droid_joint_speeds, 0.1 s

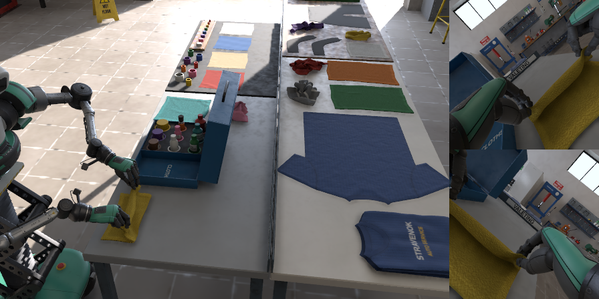R joints 57 53 -71 114 4 -45 69, 571 -108 865, 44 13 -89, 85 26 46, 2, tips 16 36 125, 24 53 126, 8 54 127, -10 43 56, -22 42 51. L joints 72 56 -90 119 1 -48 82, 547 104 874, 45 -13 -89, -85 25 -46, 0, tips 15 -37 125, 26 -49 125, 7 -49 126, -10 -43 56, -22 -42 51. Torso joints 236. Base. Camera 1071 -1169 2002, -10 81 -58, 99 12 0

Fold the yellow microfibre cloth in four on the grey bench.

[-0.22, 0.04, 0.01, 0.03, -0.52, 0.11, 0.34, 1.00, 0.000, 0.000, 0.000, 0.000, 0.000, 0.000, 0.000, 0.000, 0.000, 0.000, 0.000, 0.000, 0.000, 0.000, 0.000, -0.33, 0.04, 0.02, 0.04, -0.72, -0.01, 0.36, 1.00, 0.000, 0.000, 0.000, 0.000, 0.000, 0.000, 0.000, 0.000, 0.000, 0.000, 0.000, 0.000, 0.000, 0.000, 0.000, 0.002, 0.000, 0.000, 0.00]
